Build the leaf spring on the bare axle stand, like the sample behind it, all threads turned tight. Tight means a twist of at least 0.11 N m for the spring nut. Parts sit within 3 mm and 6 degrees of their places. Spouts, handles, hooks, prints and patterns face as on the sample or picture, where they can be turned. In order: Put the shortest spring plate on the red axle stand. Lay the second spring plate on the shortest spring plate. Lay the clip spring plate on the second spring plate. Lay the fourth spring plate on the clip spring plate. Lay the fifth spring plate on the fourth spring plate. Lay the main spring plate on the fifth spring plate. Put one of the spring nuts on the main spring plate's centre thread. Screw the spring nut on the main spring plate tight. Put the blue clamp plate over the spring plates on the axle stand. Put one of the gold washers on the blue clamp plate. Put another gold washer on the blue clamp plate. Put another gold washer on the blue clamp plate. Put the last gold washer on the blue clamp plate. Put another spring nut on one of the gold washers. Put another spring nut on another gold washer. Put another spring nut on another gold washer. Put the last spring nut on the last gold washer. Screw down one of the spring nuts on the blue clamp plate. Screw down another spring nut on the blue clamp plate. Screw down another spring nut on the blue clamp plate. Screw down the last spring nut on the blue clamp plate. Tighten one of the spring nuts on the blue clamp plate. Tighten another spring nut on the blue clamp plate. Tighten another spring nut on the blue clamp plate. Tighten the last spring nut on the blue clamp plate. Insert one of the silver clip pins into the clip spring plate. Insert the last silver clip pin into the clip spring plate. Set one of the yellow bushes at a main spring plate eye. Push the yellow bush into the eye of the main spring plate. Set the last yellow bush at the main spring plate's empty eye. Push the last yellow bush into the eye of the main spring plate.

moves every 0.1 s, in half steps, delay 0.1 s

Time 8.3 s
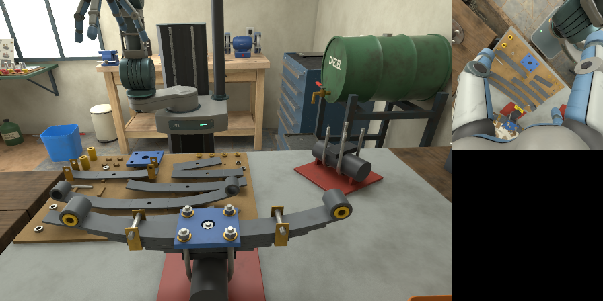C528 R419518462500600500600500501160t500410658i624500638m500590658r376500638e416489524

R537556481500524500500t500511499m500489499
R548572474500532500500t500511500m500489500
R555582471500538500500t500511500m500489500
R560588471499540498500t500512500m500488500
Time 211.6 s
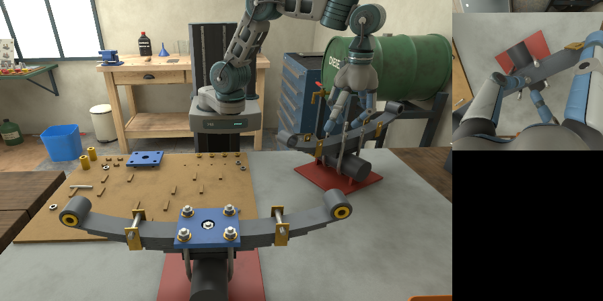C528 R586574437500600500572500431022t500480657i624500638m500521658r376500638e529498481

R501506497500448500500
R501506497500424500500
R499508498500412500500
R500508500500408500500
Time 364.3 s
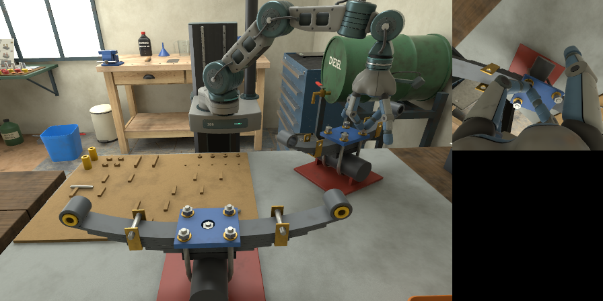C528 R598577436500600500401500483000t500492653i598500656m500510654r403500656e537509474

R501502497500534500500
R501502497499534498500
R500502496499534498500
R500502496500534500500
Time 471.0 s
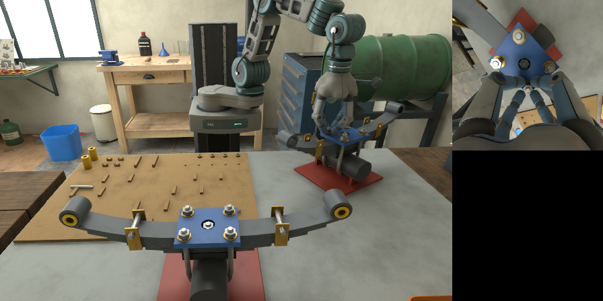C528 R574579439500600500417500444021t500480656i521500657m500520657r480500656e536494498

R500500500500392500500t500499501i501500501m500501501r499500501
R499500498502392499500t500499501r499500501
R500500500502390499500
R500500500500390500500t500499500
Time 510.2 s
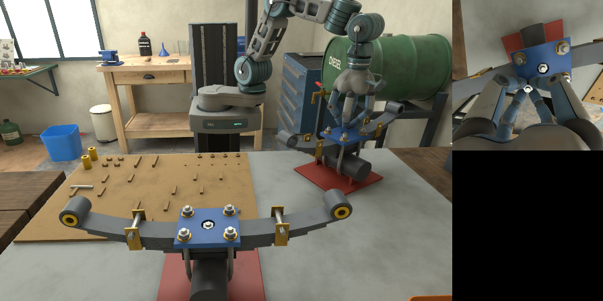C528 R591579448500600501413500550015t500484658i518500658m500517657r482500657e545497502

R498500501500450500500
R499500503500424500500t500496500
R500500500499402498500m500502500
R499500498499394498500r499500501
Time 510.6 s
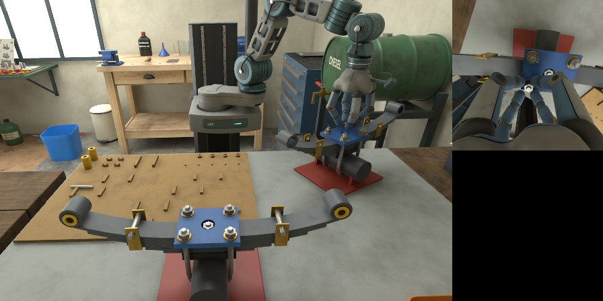C528 R591579449500600501400500506022t500479657i522500657m500521657r479500657e546497502

R500500500500392500500
R499500498500390500500
R499500498500390500500
R498500501500392500500
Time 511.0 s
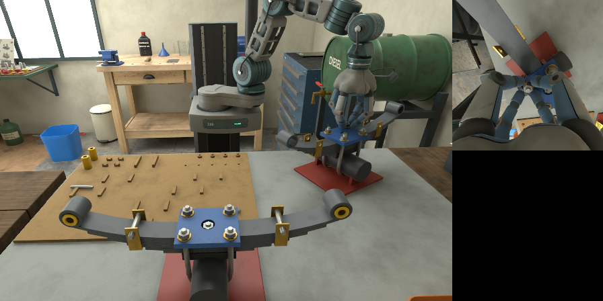C528 R591579448500600500427500432025t500478657i522500658m500522657r478500657e544496500

R498500501500392500500
R500500500500392500500
R499500498500392500500
R500500500500392500500
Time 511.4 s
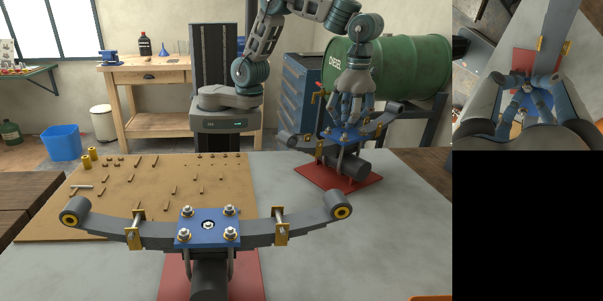C528 R591579448500600500498500400025t500478657i522500658m500522657r478500658e542495498

R500498500502390499500e493500493
R500498500502390499500
R500500500500392500500
R499500498500392500500
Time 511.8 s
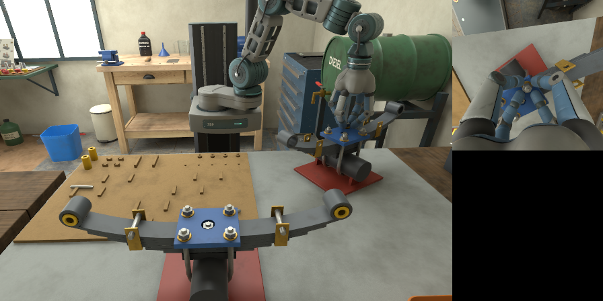C528 R591579448500600501571500430025t500478657i522500658m500522657r478500658e540495496

R500500500500392500500
R500500500499392498500
R498500501499392498500
R498498501500390500500
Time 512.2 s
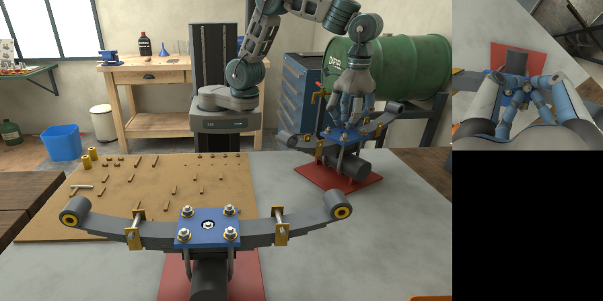C528 R591579448500600500600500503025t500478657i522500658m500522657r478500658e538495494

R500500500500390500500
R500500500500392500500
R500500500500392500500
R500500500500392500500
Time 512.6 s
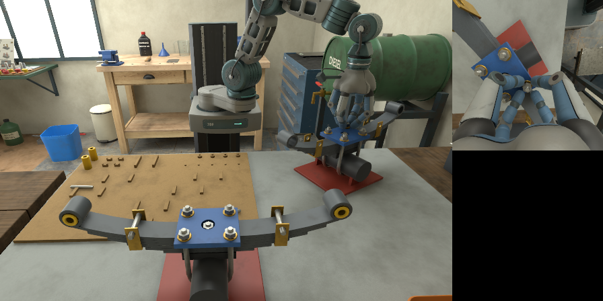C528 R591579448500600500567500574025t500478657i522500658m500522657r478500658e535495491

R500500500500392500500
R500500500499392498500e495502496
R500500500499390498500
R498500501500390500500
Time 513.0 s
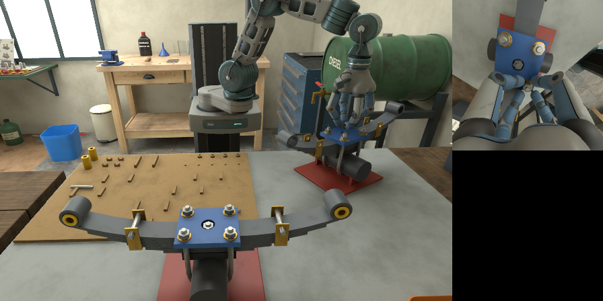C528 R591579448500600500493500600025t500478657i522500658m500522657r478500658e534496489

R497500499500398500500
R499498498500436500500
hold
R501500502
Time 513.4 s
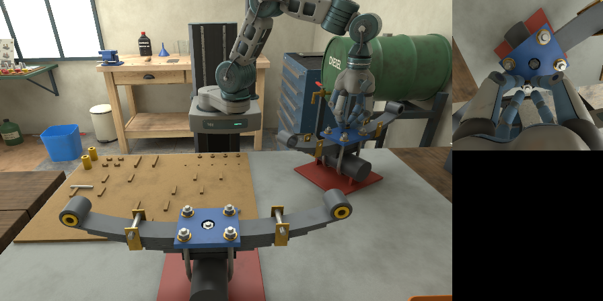C528 R590579448500600500438500579025t500478657i522500658m500522657r478500658e533496488

hold
Rt500505500i495500500m500495500r505500500
R500500500500504500500
R500500500500510500500t500505500i495500500r505500500
R499500498500524500500t500501500i495500500m500495500r505500500
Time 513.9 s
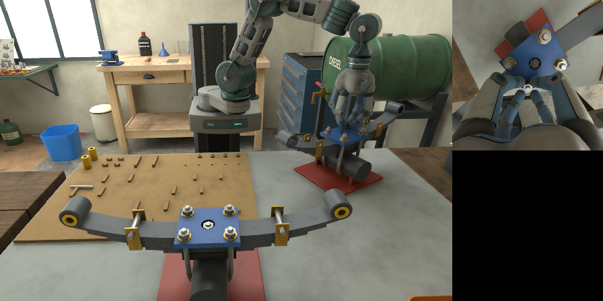C528 R591579448500600500439500579019t500481658i519500658m500519657r481500658e533496488

R500500500500544500500t500503498i495500497m500495497r505500497
R500500500500572500500t500507496i490500494m500490494r509500494
R500500500500596500500t500510495i485500492m500486492r514500492
R498498501500608500500r513500493
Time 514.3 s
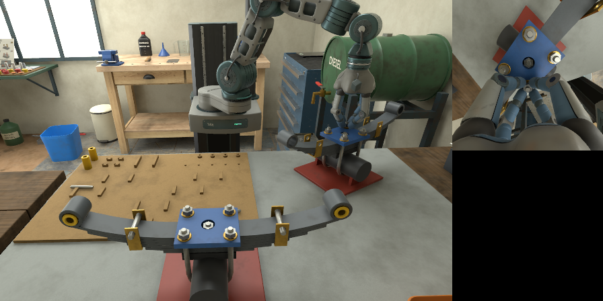C528 R591579448500600500468500595015t500483657i517500657m500517657r484500657e533496488

R498498501500610500500i486500493r512500494
R498498501500610500500
R501498502500610500500i487500493
R501498502500610500500e514498515
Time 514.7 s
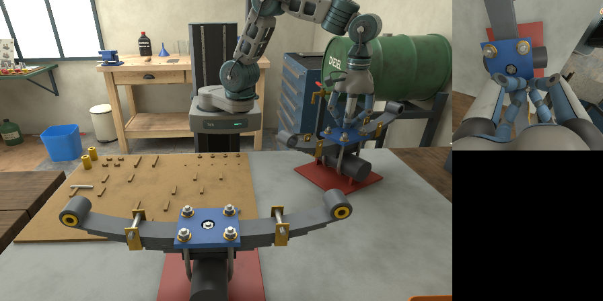C528 R591579448500600500547500588014t500483657i516500657m500516656r485500656e534495490

R501498502500610500500
R501498502500610500500
R500498500502608499500
R501498502502608499500
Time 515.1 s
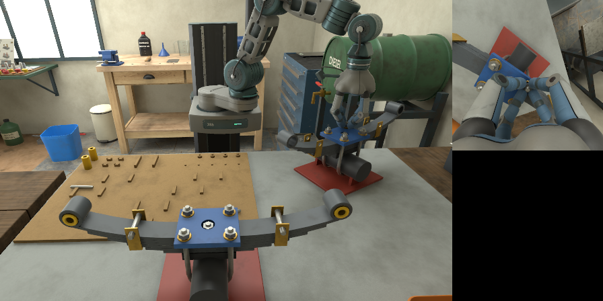C528 R590579448500600500599500517014t500483657i516500657m500516656r485500656e537495493

R501498502501610502500
R501498502501610502500
R501498502500610500500
R501498502500610500500
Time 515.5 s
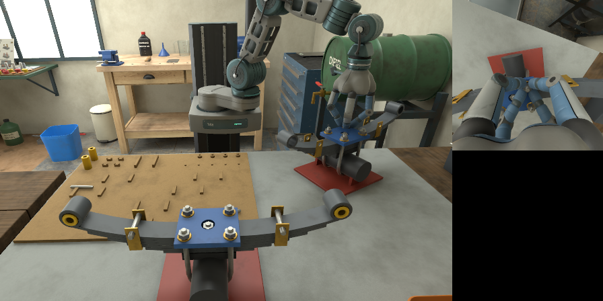C528 R590580448500600501585500448014t500483657i516500657m500516656r485500656e539495495

R501498502500610500500
R501498502500610500500e514502517
R501498502500608500500
R501498502500608500500
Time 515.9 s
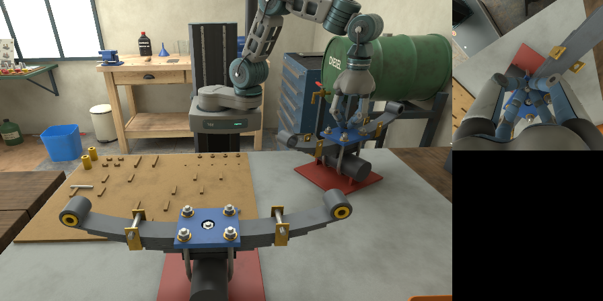C528 R590580448500600500521500402014t500483657i516500657m500516656r485500656e541495497

R501498502500610500500
R501498502500610500500
R501498502500610500500
R501498502500610500500
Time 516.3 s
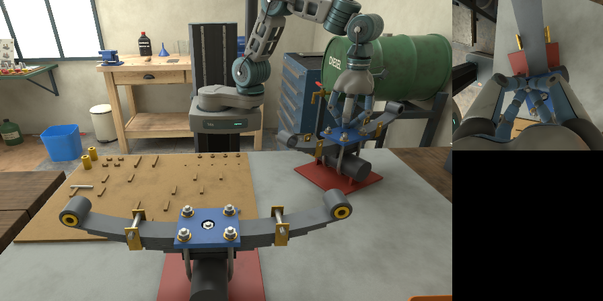C528 R590580448500600500435500424014t500484656i516500657m500517657r485500656e543496500

R501498502500610500500
R500498500500610500500
R500498500500610500500
R500498500500610500500
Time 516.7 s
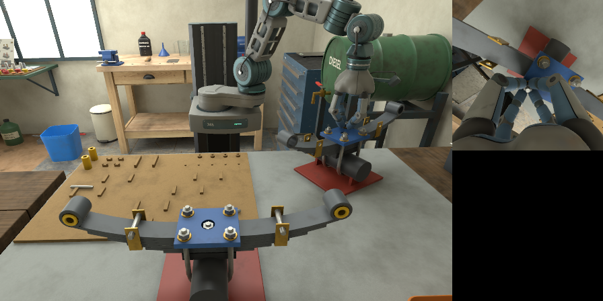C528 R590580448500600500401500485014t500484657i516500657m500517657r485500656e544497501

R500498500500602500500
R500498500500564500500
R500498500500524500500
Rt500506497i488500494m499489494r509500495
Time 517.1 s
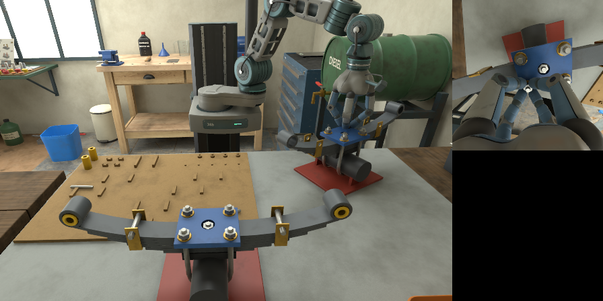C528 R591580448500600500414500551014t500484657i516500657m500516657r485500656e545497502

Rt500505498i491500496m499491496r507500497
Rm499491496
Ri491500495m499491495
Rt500503499i495500498m500495498r504500498
R500498500500498500500t500500499i499500500m500499500r500500499
R500498500500494500500t500498500i502500500m500502500r498500500
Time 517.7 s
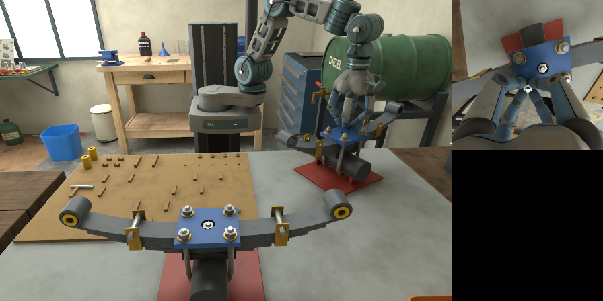C528 R591580448500600500415500552015t500483657i517500657m500517657r484500657e545497502

R500500500500490500500t500497500i503500500m500503500r497500500
R500500500500478500500
R500500500500460500500
R498500501500436500500i502500500r498500500
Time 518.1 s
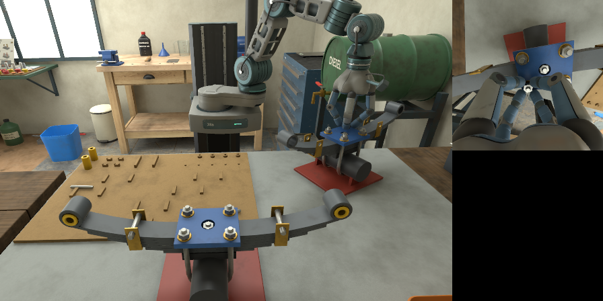C528 R591579448500600500409500541021t500480657i520500657m500520657r482500657e545497502

R498500501500412500500t500499500m500501500r498500500e500498500
R500500500500398500500r498500500
R500500500500392500500t500499500i501500500m500501500r498500500
R499500498500392500500t500499500m500501500
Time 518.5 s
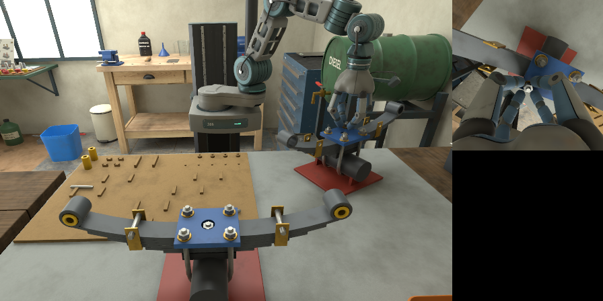C528 R591579449500600500403500476022t500479657i521500657m500521657r480500657e545497501

R500500500500392500500
R501498502500392500500
R498498501500392500500
R497500499502392499500
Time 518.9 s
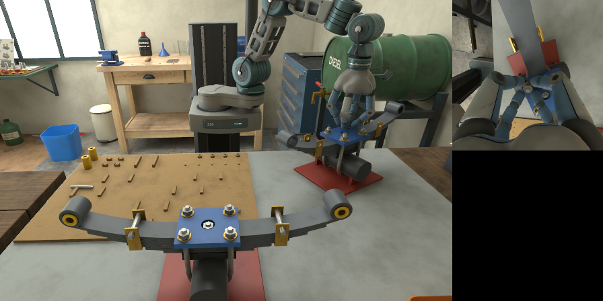C528 R591579448500600500450500413024t500478657i522500657m500521657r479500657e543496500

R499500498502392499500
R500500500500392500500
R500500500500392500500
R500500500500392500500
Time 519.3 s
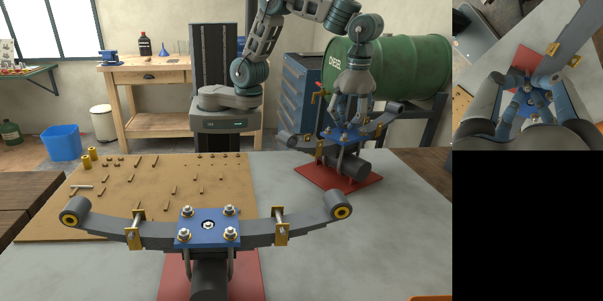C528 R591579448500600500528500404024t500478657i522500657m500522657r478500657e541495497

R500498500500392500500e492500495
R500498500499392498500
R500498500500392500500
R499500498500392500500
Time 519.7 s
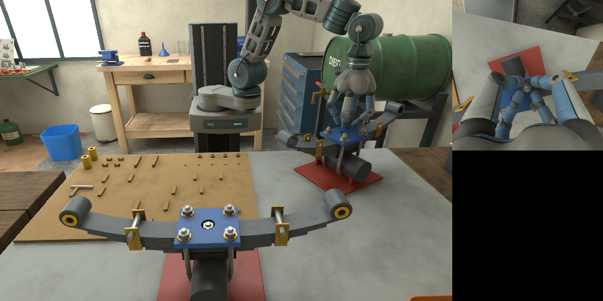C528 R591579448500600500593500463024t500478657i522500657m500522657r478500657e539495495

R500500500500392500500
R499500503500390500500
R498500501500390500500
R499500498500392500500
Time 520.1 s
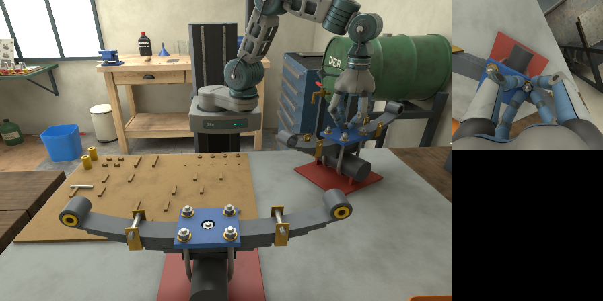C528 R591579449500600500595500532024t500478657i522500657m500522657r478500657e537495493

R499500498500392500500
R500498500500392500500
R500498500500392500500e494500494
R500500500500392500500
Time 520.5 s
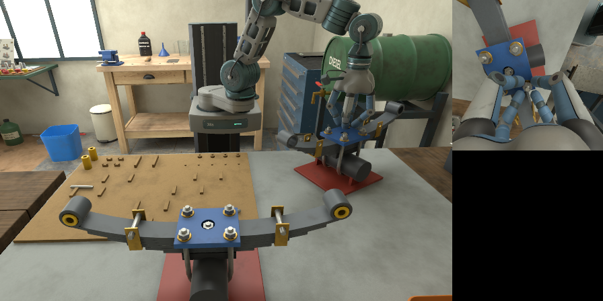C528 R591579448500600500542500591024t500478657i522500657m500522657r478500657e535495490

R501500502500392500500
R498500501500392500500
R497500499501392497500
R500500500501416497500
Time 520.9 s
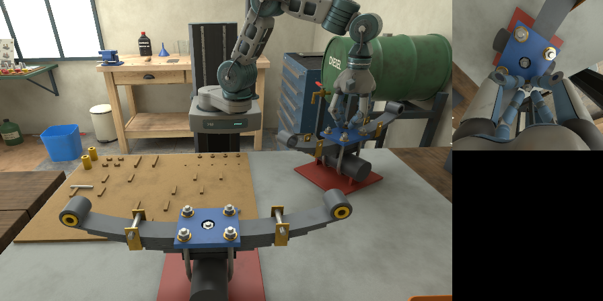C528 R591579449500600500464500593024t500478657i522500657m500522657r478500657e533496488

R500500500500458500500
hold
hold
hold
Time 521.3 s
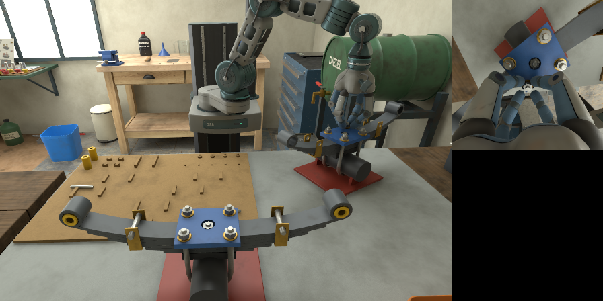C528 R591579449500600500439500579024t500478657i522500657m500522657r478500657e532496487

R499498498500506500500t500504500i495500500m500496500r504500500
R500498500500510500500
R500500500500524500500t500504500i495500500m500496500
R500500500500544500500t500504500i500500499m500496500r504500500
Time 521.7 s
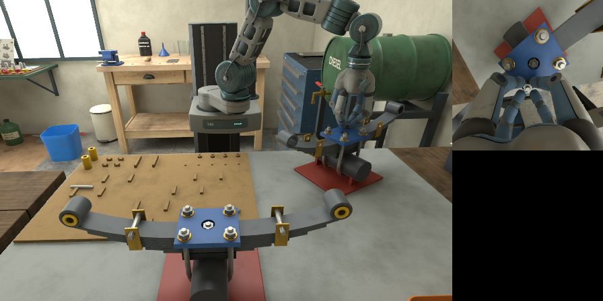C528 R590579448500600500444500583018t500482657i519500658m500519657r481500657e532496487

R500500500500572500500t500504500i500500499m500496500
R500500500500596500500t500499500i498500499m500499500r502500500
R498500501500606500500t500503498i492500498m500494497r504500498
R498502501500610500500t500507496i487500495m500489494r510500495e513496516
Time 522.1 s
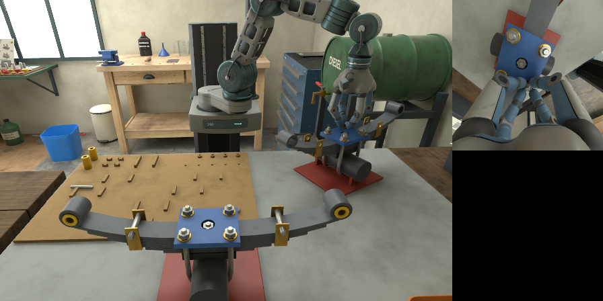C528 R591579448500600500498500600016t500482658i518500657m500517658r483500657e533496488

R500502500500610500500t500510495i485500493m500485492r514500493
R500500500501610502500
R500500500501608502500m500487493
R500500500500608500500r512500493
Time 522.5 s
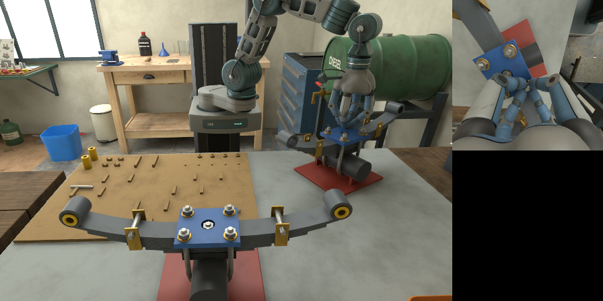C528 R591579448500600500572500570013t500484657i516500657m500515657r484500657e535495491

R500500500500610500500
R500500500500610500500
R500500500500610500500
R499500503500610500500
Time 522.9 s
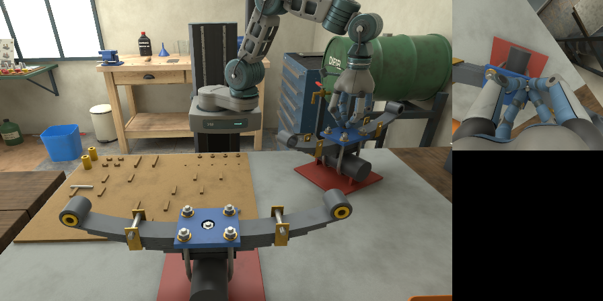C528 R591579448500600500600500496013t500484657i516500657m500515657r485500656e537495493

R499500503500610500500
R501500502500608500500
R500500500502608499500e516504514
R500500500502610499500
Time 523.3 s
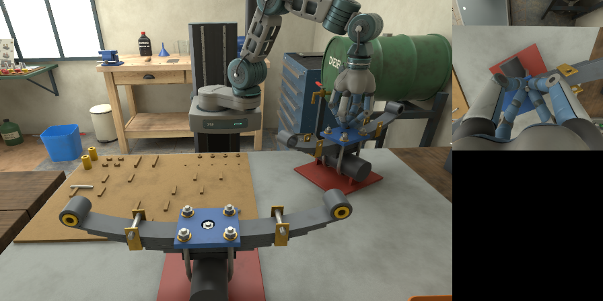C528 R591579448500600500566500425012t500484657i515500657m500515657r484500656e539495496

R501500502501610502500
R501500502501608502500m499487493
R499502503500608500500i487499493m499487493r512499494
R499500503500610500500i487499493m498487493r512499494
